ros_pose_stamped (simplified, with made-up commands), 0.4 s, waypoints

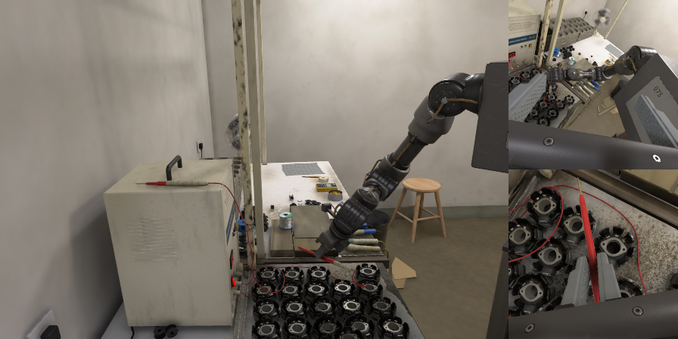R 345 -502 135, -1 -54 -84, -100 3 0, 12. L 424 39 720, -36 -87 -32, -93 30 23, 110. Camera 1141 86 734, -64 -71 -30, -73 68 -5
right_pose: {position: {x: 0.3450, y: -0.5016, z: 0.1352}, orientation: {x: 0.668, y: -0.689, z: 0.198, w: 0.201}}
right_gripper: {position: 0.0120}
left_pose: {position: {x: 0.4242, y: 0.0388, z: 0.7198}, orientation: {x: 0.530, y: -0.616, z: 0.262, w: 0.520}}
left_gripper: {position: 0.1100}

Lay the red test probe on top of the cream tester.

right_pose: {position: {x: 0.3990, y: -0.5340, z: 0.2572}, orientation: {x: 0.693, y: -0.648, z: 0.282, w: 0.141}}
right_gripper: {position: 0.0000}
left_pose: {position: {x: 0.4242, y: 0.0385, z: 0.7200}, orientation: {x: 0.530, y: -0.616, z: 0.262, w: 0.520}}
